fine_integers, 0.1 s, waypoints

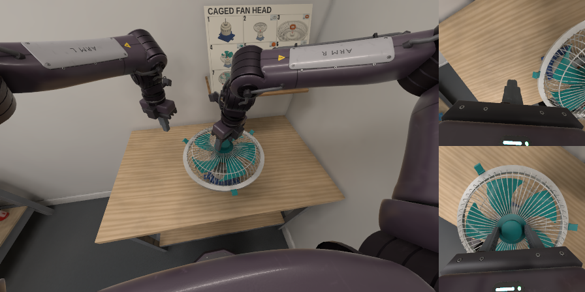R 487 -93 235, 17 12 -98, 59 -81 0, 55. L 598 118 241, 0 0 -100, -51 -86 0, 0. Base. Head -10 49. Camera 135 -14 631, 65 -11 -76, -17 -99 0
48665,-9342,23529,-29118,-9561,-3055,5479,59804,11849,24119,30273,-8343,-11,0,0,0,0,-1728,8513

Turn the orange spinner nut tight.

48548,-9422,23598,-29201,-9499,-2956,6532,59749,11885,24092,30299,-8370,-10,0,-9,-39,-3,-1809,8492
